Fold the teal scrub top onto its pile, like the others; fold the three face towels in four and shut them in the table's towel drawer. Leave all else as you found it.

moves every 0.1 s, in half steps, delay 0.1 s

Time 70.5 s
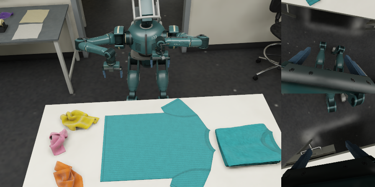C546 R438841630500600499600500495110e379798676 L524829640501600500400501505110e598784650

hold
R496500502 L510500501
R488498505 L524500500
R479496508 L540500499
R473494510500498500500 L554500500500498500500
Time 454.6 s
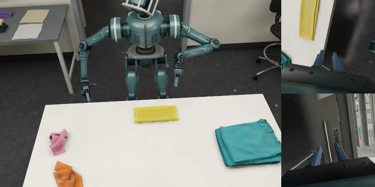C546 R384899620528518406505402483042e378823708 L551855615487583446499555584029e625812678

hold
R500500500
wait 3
R499500498
hold
hold
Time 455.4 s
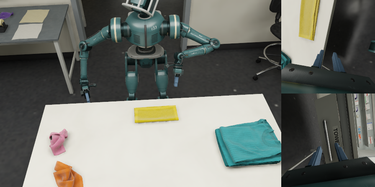C546 R383899619528518406505402483042e378824707 L551855616487583446499555584029e625812678

R502502489
R506506477
R510508464
R514510459e506516469
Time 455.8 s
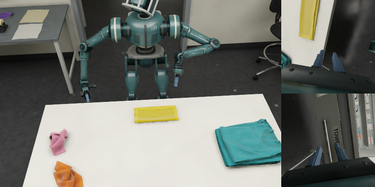C546 R384900616528518406505402483042e379825706 L551855616487583446499554584029e625812678

R513510455e506516467
R512510453500500500497e509518467
R513512455e511518466
R513512455e510516464
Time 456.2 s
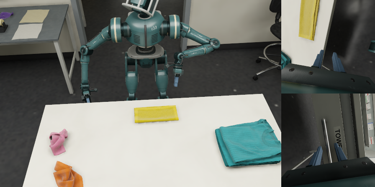C546 R387902607528517406505402483039e381829699 L551855616487583446499554584029e625812678

R510508462500502500500e509514470
R508506473
R505504487
hold
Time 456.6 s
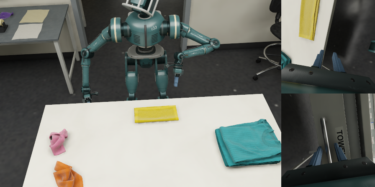C546 R389904599527517405505401483039e383831693 L551855615487583446499555584029e625812678

hold
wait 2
R500500500500500500460
hold
hold
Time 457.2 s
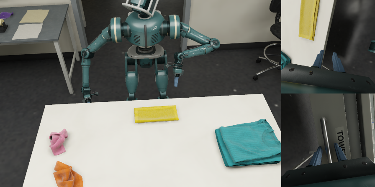C546 R389904599527517405505402483035e383832693 L551855616487583446499554584029e625812678

hold
hold
hold
hold
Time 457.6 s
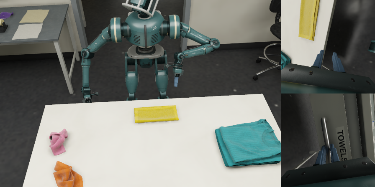C546 R389904599527517405503402483014e383832693 L551855615487583446499554584029e625812678

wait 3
R499496503
R498496508
R498496516
R500496524
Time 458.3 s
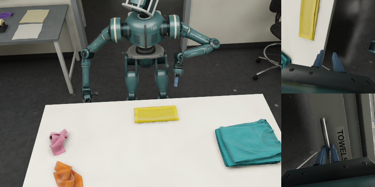C546 R389904599527517405502402483014e383832693 L551855615487583446499554584029e625812678

R499496530
R500496532
R500496536
R500496539497498507500
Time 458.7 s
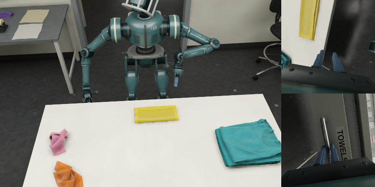C546 R389904603527517405502402483014e382831695 L551855615487583446499554584029e625812678

R499494542
R499494544
R500494546
R499494544
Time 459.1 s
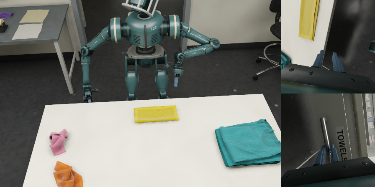C546 R388904610527517405502402483014e381829699 L551855615487583446499554584029e625812678

R499494544
R499494544497496507500
R500494546
R500494546
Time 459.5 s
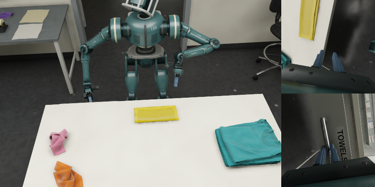C546 R388904618527517405502402483014e380827703 L551855615487583446499554584029e625812678

R500494546
R500492543
R500492543
R499494544496496508500
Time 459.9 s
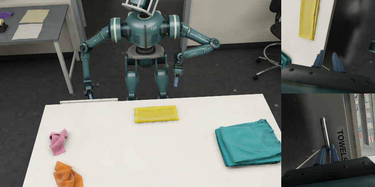C546 R388905625527517405503402483014e379825706 L551855615487583446499554584029e625812678

R500494546
R500494546495496506500
R500494546
R500494546495496506500
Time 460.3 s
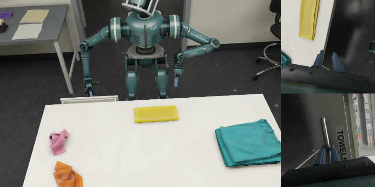C546 R388905633527516405503401484014e379824709 L551855615487583446499554584029e625812678

R500494546
R500494546
R499496544496496508500
R499496542
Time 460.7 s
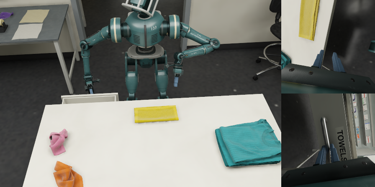C546 R388905640527515405503401485014e380823712 L551855615487583446499554584029e625812678

R500496539
R500496536
R499496534
R500496532
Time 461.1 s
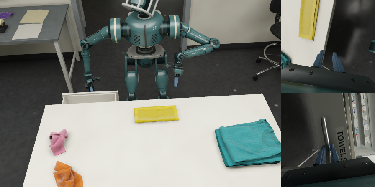C546 R387905646527514405504401486014e380823714 L551855615487583446499554584029e625812678

R499496527
R499496523
R500496517
R500496514
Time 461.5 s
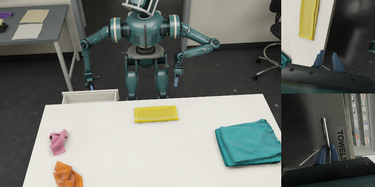C546 R387905650527514405504401486014e380823715 L551855615487583446499554584029e625812678

hold
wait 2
R500496514
R500496517498498504500
R499496520
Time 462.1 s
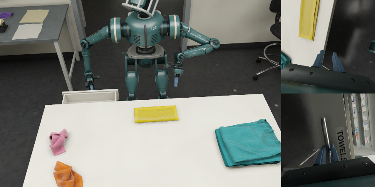C546 R387905650527514405504401486014e380823716 L551855615487583446499554584029e625812678

R500496522499498503500
R499496523499500503500
R499496523501500502500
R499496523
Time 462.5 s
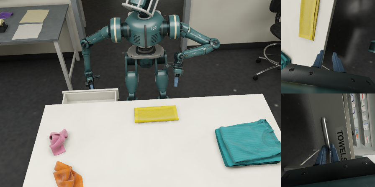C546 R387905653528514405503401486014e380822716 L551855615487583446499554584029e625812678

R499496523499500503500
R500496524499500503500
R500496524
R499496523499500503500
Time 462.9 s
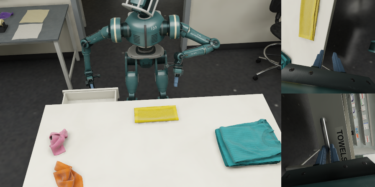C546 R387905655527514405501401485014e381822717 L551855615487583446499554584029e625812678

R500496522498500501500
R500496522
R500496524501498502500
R500496524
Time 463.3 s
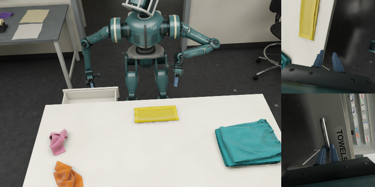C546 R387905657527514405500401485013e381822718 L551855615487583446499554584029e625812678

R500496524
R500494522498500501500
R500496524
R500496524
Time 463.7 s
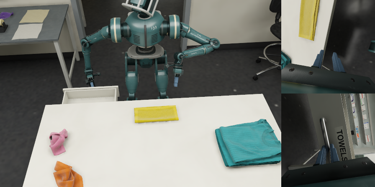C546 R387905660528515405500401485013e381822719 L551855615487583446499554584029e625812678

R500496524
R500496522
R500496522
R500494524
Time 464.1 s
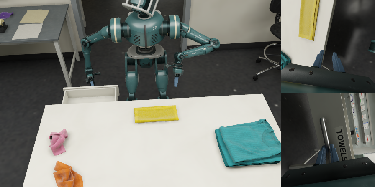C546 R387905662528514405500401485013e381822719 L551855615487583446499554584029e625812678

R500496524
R500496524498500501500
R499496523
R500496524
